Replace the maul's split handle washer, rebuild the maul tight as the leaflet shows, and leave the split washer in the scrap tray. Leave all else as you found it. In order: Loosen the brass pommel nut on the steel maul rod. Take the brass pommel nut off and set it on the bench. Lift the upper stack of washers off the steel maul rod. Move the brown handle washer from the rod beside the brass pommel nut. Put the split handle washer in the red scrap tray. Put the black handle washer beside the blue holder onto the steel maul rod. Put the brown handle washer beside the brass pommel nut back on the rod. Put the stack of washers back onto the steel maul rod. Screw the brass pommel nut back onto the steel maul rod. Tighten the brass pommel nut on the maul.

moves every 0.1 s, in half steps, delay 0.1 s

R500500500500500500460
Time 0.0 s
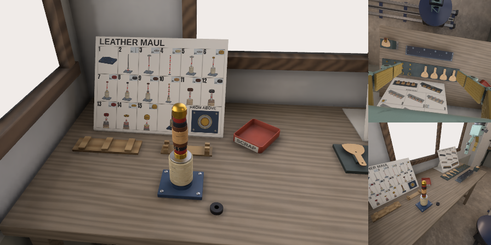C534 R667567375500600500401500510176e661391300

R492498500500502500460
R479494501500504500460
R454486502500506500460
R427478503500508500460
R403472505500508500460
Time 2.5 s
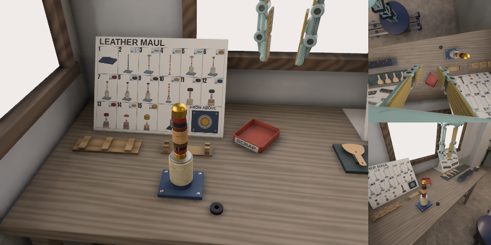C534 R539549381502600500409502540050e594402298

R384502506501506504500
R382502507501506504500
R380502507501508504500
R384506506501508504500
R389512505501506504500
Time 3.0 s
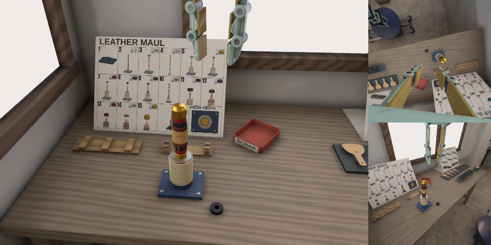C534 R509549382502600499411502546050e577415301

R414522506501504502500
R447532504
R478532504
R495518503
R502508501
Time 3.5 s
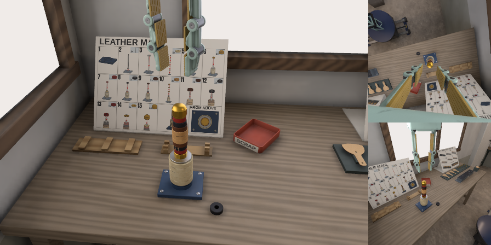C534 R496555383502600499412502548050e568424304

R502502501
R500500500501500502500
hold
R500500500
R501508504
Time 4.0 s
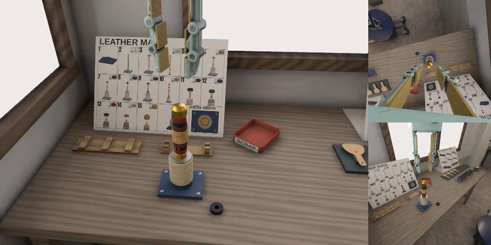C534 R496555383500600500412500548050e569422303

R502518507
R502534509
R502548509
R502558507
R501562502
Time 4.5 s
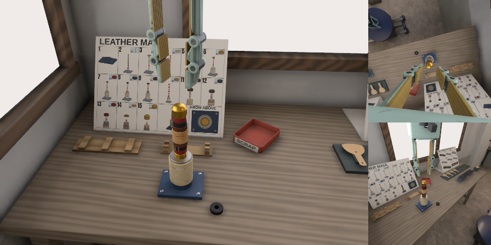C534 R496565385501600500412501548050e567427307

R500562500
R500562500
R500550500
R500538500
R500520500
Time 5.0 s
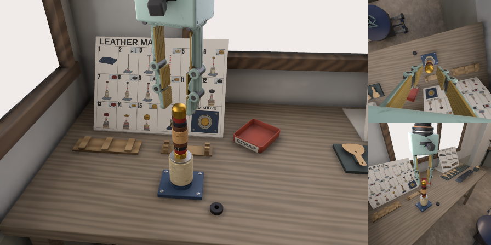C534 R496579385501600500412501548050e564433310

hold
hold
R500498500500500500460
R500500500500500500460
R500500500500500500460
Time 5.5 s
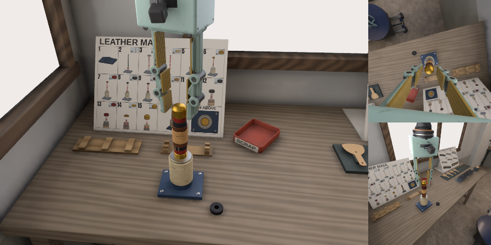C534 R497580385500600500412500548040e564433310

R500500500500500500460
hold
hold
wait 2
R500500500500466500500
R500500500500434500500
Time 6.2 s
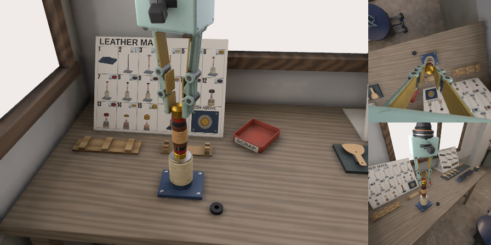C534 R497580385500600500411500546030e564434310

R500500500500418500500
R500500500500418500500
R500500500500416500500
R500500500500416500500
R500500500500416500500
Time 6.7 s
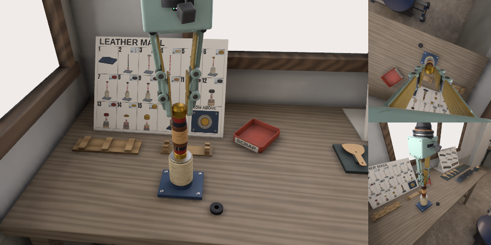C534 R497580385500600500404500474030e564433310

R499500502500418500500
R499500502500418500500
R500500500502416501500
R500500500502416501500
R500500500502416501500
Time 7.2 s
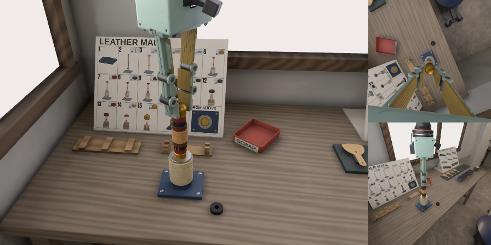C534 R497580385500600500448500414030e564433310

R499500502500418500500
R500500500502418501500
R500500500502416501500
R500500500502416501500
R499500502502418501500
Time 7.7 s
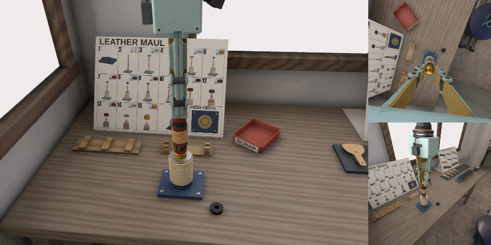C534 R497580384500600500514500401030e564433310

R499500502502418501500
R499500502502418501500
R499500502502416501500
R500500500502416501500
R500500500502416501500
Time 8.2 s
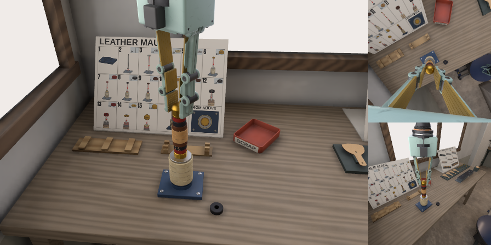C534 R496580385500600499583499444030e564434311

R500500500502416501500
R500500500501418502500
R500500500501418502500
R500500500502416501500
R499500502502416501500
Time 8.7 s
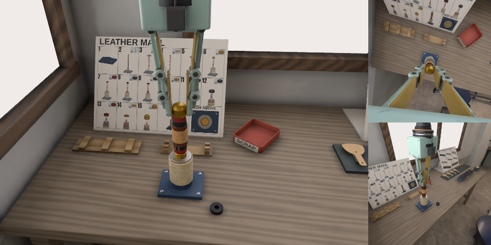C534 R497580385500600499600500508030e564434310

R499500502502432501510
R499500502501464502500
hold
hold
hold
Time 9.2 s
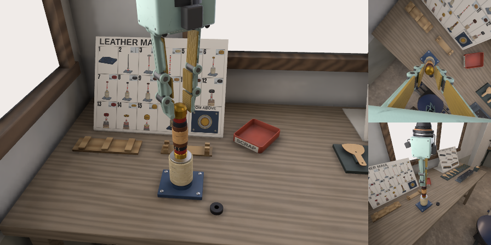C534 R497580385500600500585500553040e564433310

hold
R500498500500516500500
R500500500500548500500
R500500500500574500500
R500500500500582500500
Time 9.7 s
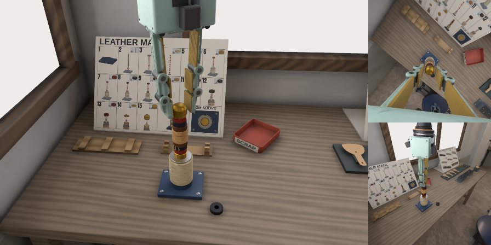C534 R497580385500600500592500539040e564433310

R500500500498584499500
R500500500498584499500
R500500500500584500500
R500500500500582500500
R500500500500584500500
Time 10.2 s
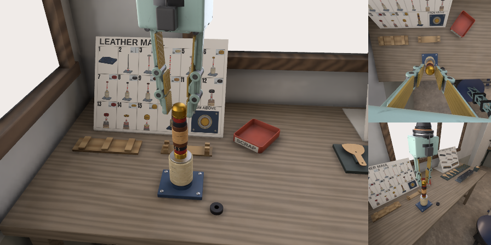C534 R497580385500600500591500458040e564433310

R499500502500584500500
R500500500500584500500
R501498498500584500500
R500502500500582500500
R500500500500584500500
